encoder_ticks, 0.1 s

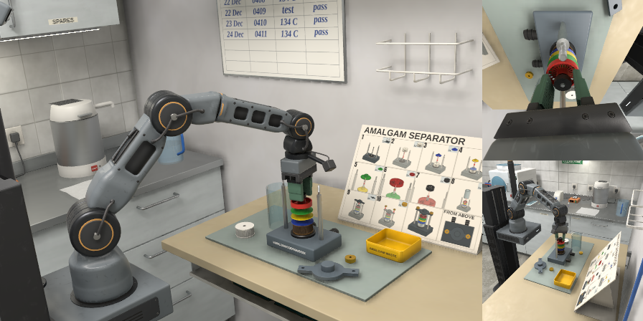R joints 21 35 75 0 70 -122, 561 -194 165, 0 0 -100, -98 -20 0, 35. Torso joints 536. Base. Camera -457 -1121 690, 63 72 -29, 73 -68 -9
2288,2447,2904,2047,2841,655,35,536,0,0,2048

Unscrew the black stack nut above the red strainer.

2288,2447,2904,2047,2841,1002,35,536,0,0,2048
